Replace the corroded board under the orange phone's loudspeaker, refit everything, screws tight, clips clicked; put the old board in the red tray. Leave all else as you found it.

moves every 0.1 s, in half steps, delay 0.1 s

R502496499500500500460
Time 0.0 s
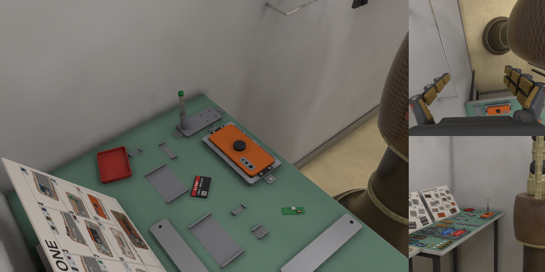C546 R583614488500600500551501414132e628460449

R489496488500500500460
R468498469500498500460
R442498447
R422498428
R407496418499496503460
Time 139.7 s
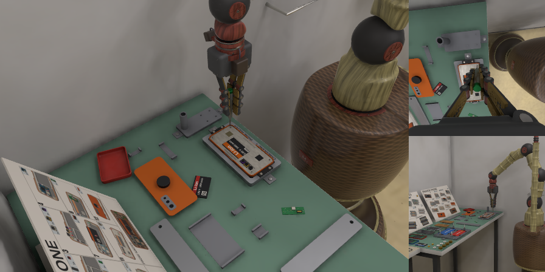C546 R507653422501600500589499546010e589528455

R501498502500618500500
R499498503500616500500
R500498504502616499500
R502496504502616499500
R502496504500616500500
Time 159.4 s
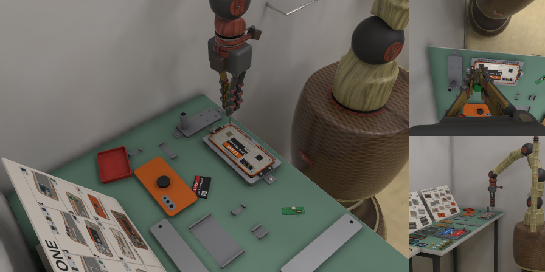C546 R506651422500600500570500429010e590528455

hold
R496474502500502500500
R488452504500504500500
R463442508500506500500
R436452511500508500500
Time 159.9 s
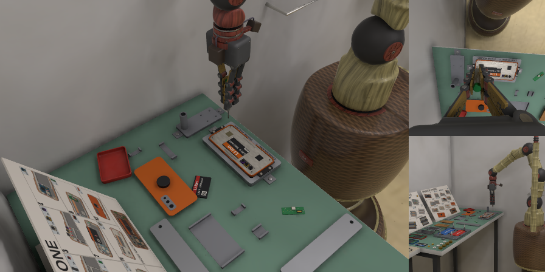C546 R505644423500600500569500428010e592527456

R413470514499510498500
R405488516500510500500
R412502517501508502500
R427508516501508502500
R449512511501506502500
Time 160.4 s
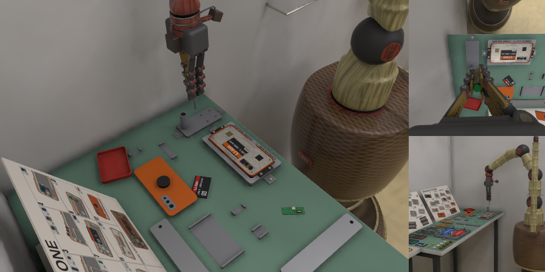C546 R482640426501600500563499422010e576530453

R470516507499504503500
R488512502
R498502501
R503496501501500502500
hold
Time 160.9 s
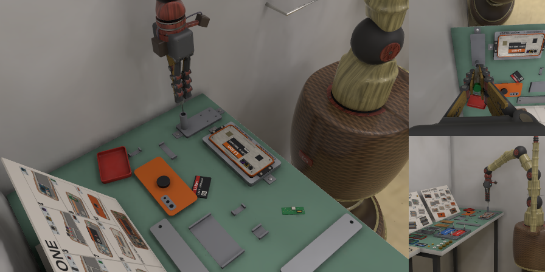C546 R476643427500600499561499421010e569532452

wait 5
R502496499
hold
hold
R503498501
hold
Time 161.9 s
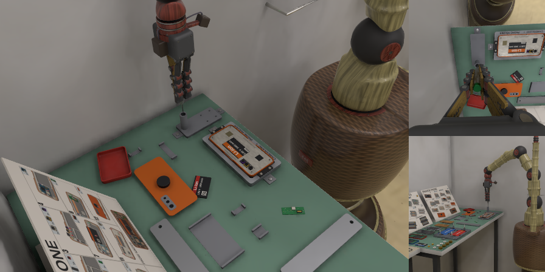C546 R476643427500600500561500421010e569532452

R503498501
R502502499
R501512497
R501524497502500499500
R499534498503500496500
R499534498503500496500
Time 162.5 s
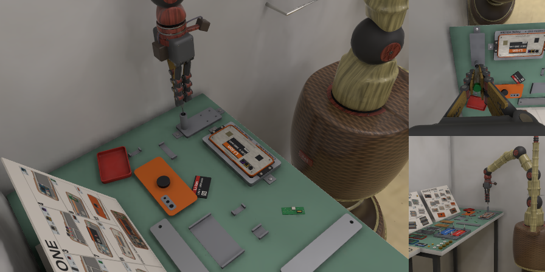C546 R476646426501600500561500421010e567533451

R500530500503500496500
R503522501
R504516503502500499500
R504510503502500499500
R505508502
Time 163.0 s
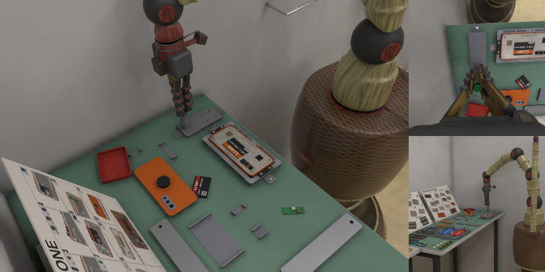C546 R476654426504600502561500421010e562536449

R504504503
R504502503
R503500501
R500500500
R499500498
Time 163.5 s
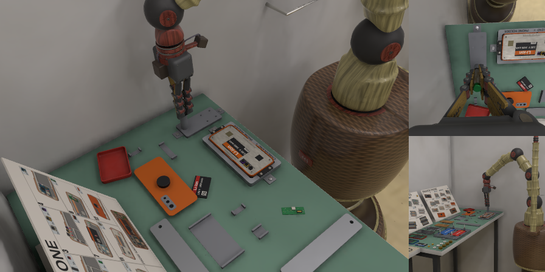C546 R476656426504600503561500421010e562537449

R498500496
R499500498497500504500
R500500500495500507500
R503500501495500507500
R503500501496500505500
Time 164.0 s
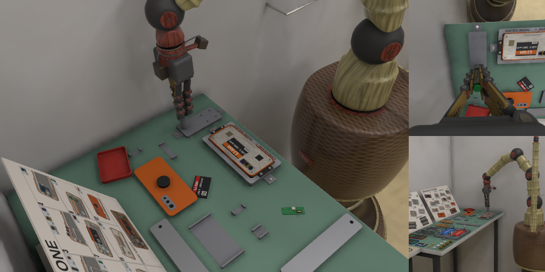C546 R476657426503600502561500421010e562537449

hold
hold
R503496501
hold
hold
